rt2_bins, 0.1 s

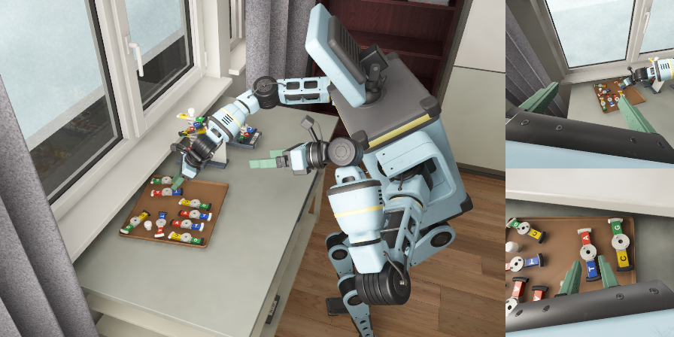R 755 -193 55, 59 -1 -80, -1 -100 0, 32. L 467 247 474, 84 -42 -33, -52 -78 -34, 110. Base. Camera 587 1150 1140, -8 -79 -61, -100 10 0

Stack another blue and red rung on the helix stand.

0 128 128 122 128 128 128 181 128 128 128 128 128 128 0 128 128 128
